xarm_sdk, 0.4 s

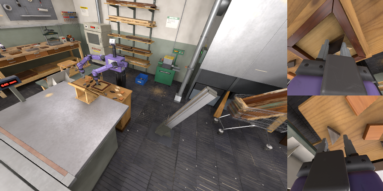R 447 -461 56, 1 0 -100, 25 97 0, 49. L 531 -53 73, 0 0 -100, -71 -70 0, 37. Base. Camera 1637 1173 1115, -73 -24 -64, -39 92 10
right.set_servo_cartesian([447.2, -461.2, 55.8, -180.0, 0.5, 165.3])
right.set_gripper_position(444)
left.set_servo_cartesian([530.9, -52.7, 72.7, 179.9, 0.2, -45.5])
left.set_gripper_position(336)
base.move(0.0, 0.0, 0.0)

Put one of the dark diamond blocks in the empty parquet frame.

right.set_servo_cartesian([449.9, -462.7, 32.4, -180.0, 0.5, 165.3])
left.set_servo_cartesian([531.2, -52.6, 53.3, 179.9, 0.2, -45.5])
left.set_gripper_position(248)
